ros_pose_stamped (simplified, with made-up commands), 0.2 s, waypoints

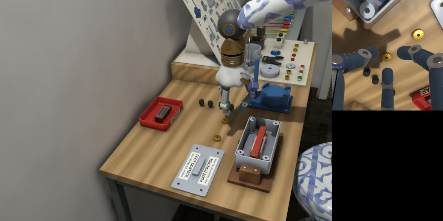R 422 9 86, -3 0 -100, 94 34 -2, 32, tips 0 -23 147, 21 12 146, -21 12 146. Base. Camera 235 748 638, 39 -71 -59, -90 -42 -10
pose: {position: {x: 0.4220, y: 0.0095, z: 0.0859}, orientation: {x: -0.572, y: -0.820, z: 0.007, w: 0.011}}
gripper: {position: 0.0316}
thumb: {thumb_x: 0.0000, thumb_y: -0.0235, thumb_z: 0.1467}
index: {index_x: 0.0208, index_y: 0.0119, index_z: 0.1463}
middle: {middle_x: -0.0209, middle_y: 0.0120, middle_z: 0.1463}
base: {forward: 0.0000, left: 0.0000, turn_left: 0.000}

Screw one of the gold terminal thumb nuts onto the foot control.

pose: {position: {x: 0.4524, y: -0.0215, z: 0.0361}, orientation: {x: -0.502, y: -0.865, z: -0.001, w: -0.001}}
gripper: {position: 0.0327}
thumb: {thumb_x: 0.0000, thumb_y: -0.0236, thumb_z: 0.1470}
index: {index_x: 0.0206, index_y: 0.0119, index_z: 0.1469}
middle: {middle_x: -0.0216, middle_y: 0.0122, middle_z: 0.1470}
base: {forward: 0.0000, left: 0.0001, turn_left: 0.000}
